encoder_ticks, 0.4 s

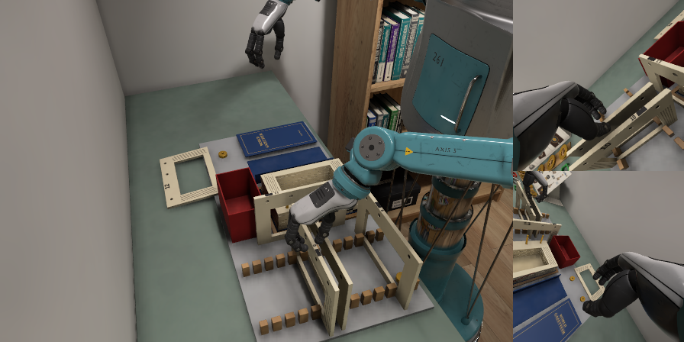R joints 84 62 -67 116 75 -73 29, 479 -241 312, 0 0 -100, 91 41 0, 45, tips 15 17 124, 24 77 125, 6 77 126. L joints 92 49 -103 101 51 -56 66, 553 241 167, 0 0 -100, -100 1 0, 17, tips 15 -31 124, 24 -63 125, 6 -62 125. Torso joints 399. Base. Camera 756 698 748, -18 -75 -64, -96 28 -5
3006,2757,1288,3369,2900,1223,2379,45,15,17,124,24,77,125,6,77,126,3090,2610,871,3195,2627,1414,2802,17,15,-31,124,24,-63,125,6,-62,125,399,0,0,2048

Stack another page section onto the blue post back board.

3006,2757,1288,3369,2900,1223,2379,45,15,17,124,24,77,125,6,76,126,3078,2609,870,3191,2619,1422,2807,7,15,-37,124,24,-58,125,6,-58,125,399,0,0,2048
